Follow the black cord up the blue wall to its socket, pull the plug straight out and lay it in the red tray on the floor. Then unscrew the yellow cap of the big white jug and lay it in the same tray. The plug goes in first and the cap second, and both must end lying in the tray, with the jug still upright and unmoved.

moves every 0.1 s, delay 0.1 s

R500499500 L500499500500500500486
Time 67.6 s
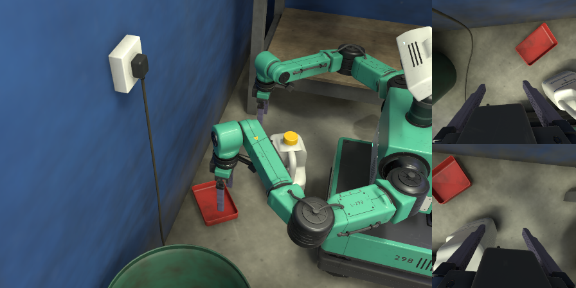C544 R542761553500600500529500596080e614709571 L507750456500600500529500596080e552700397

L498495499501500502500
L495490499502500504500
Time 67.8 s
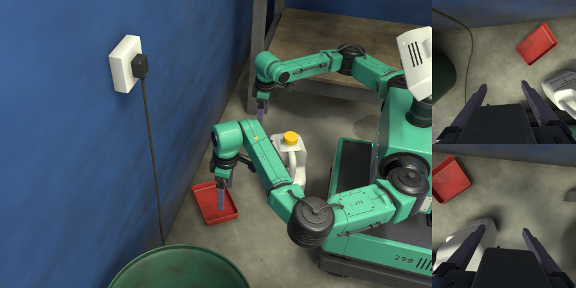C544 R542761553500600500529500596080e613709571 L506749456499600500529500596066e552700397

L489478498503500509500
L482465497505499514500
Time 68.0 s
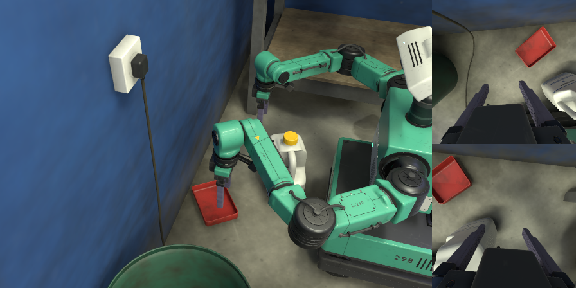C544 R542761553500600500529500596080e613709571 L504745455494600503529499596066e552699395

L478452496508499518500
L476444495509499520500
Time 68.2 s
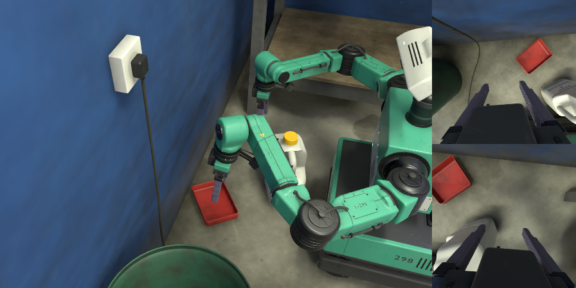C544 R542761553500600500529500596080e613709571 L499735455481598508528498596066e554697392

L477438493510498521500
L478436493510497521500e510487486
